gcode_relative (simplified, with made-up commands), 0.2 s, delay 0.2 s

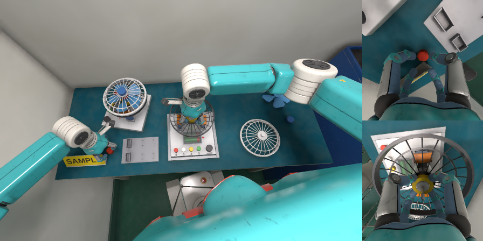R 396 -7 126, -1 0 -100, 44 -90 -1, 34, tips 0 -23 121, 24 0 122, 0 24 122, -24 0 122. L 395 348 48, 0 1 -100, -23 -97 -1, 39, tips 0 26 123, 26 0 123, 0 -26 123, -27 0 123. Base. Camera 168 91 694, 37 -9 -93, -29 -96 -2

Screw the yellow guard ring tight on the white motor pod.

T1 G91 G1 X0.3 Y0.5 Z1.6 A0.0 B0.1 C-2.9 S39.2
T1 M100 (thumb) 0.0 -6.6 1.9
T1 M100 (index) 8.4 0.0 2.8
T1 M100 (middle) 0.0 9.2 2.8
T1 M100 (ring) -8.9 0.0 2.8
T2 G91 G1 X0.0 Y0.0 Z0.0 A0.0 B0.0 C0.0 S39.5
